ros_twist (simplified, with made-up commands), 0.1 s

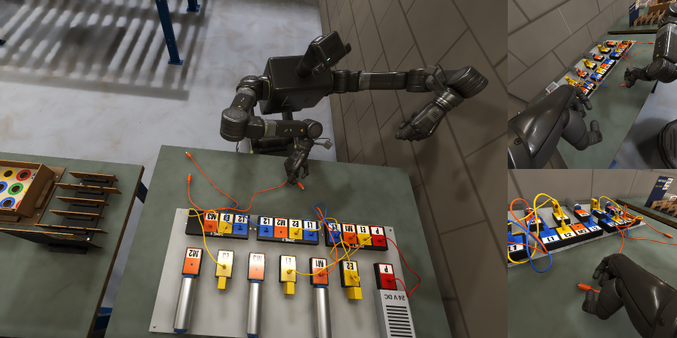R 554 -98 846, 46 21 -86, 42 -91 0, 12, tips 18 27 106, 17 66 108, 7 43 74, -10 40 66, -21 39 59. L 536 199 1105, -18 -18 -97, -70 71 0, 12, tips 17 -28 107, 18 -66 108, 6 -44 74, -10 -40 66, -22 -39 60. Base. Camera 926 -438 1742, -45 16 -88, 19 98 8

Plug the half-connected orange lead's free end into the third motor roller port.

right_twist: {linear: {x: 0.022, y: 0.010, z: -0.060}, angular: {x: 0.00, y: 0.00, z: 0.00}}
right_gripper: {position: 0.013}
right_thumb: {thumb_x: 0.000, thumb_y: 0.000, thumb_z: 0.000}
right_index: {index_x: 0.000, index_y: 0.000, index_z: 0.000}
right_middle: {middle_x: 0.000, middle_y: 0.000, middle_z: 0.000}
right_ring: {ring_x: 0.000, ring_y: 0.000, ring_z: 0.000}
right_little: {little_x: 0.000, little_y: 0.000, little_z: 0.000}
left_twist: {linear: {x: 0.000, y: 0.000, z: 0.000}, angular: {x: 0.00, y: 0.00, z: 0.00}}
left_gripper: {position: 0.012}
left_thumb: {thumb_x: 0.000, thumb_y: 0.000, thumb_z: 0.000}
left_index: {index_x: 0.000, index_y: 0.000, index_z: 0.000}
left_middle: {middle_x: 0.000, middle_y: 0.000, middle_z: 0.000}
left_ring: {ring_x: 0.000, ring_y: 0.000, ring_z: 0.000}
left_little: {little_x: 0.000, little_y: 0.000, little_z: 0.000}
cmd_vel: {linear: {x: 0.000, y: 0.000}, angular: {z: 0.00}}
